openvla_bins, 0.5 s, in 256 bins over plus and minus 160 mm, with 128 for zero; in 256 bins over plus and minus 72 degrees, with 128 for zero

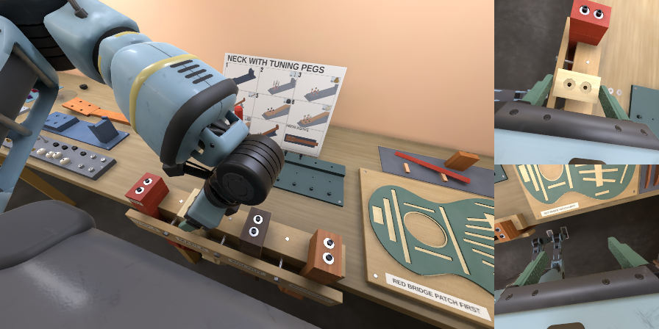R 404 125 83, 0 67 75, 94 25 -23, 110. L -107 91 384, -54 41 74, 35 -69 64, 83. Base. Head 20 48. Camera 448, 0 -67 -74

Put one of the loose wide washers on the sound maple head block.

128 128 128 128 128 128 255 129 107 111 127 131 127 192 128 128 128 128 128
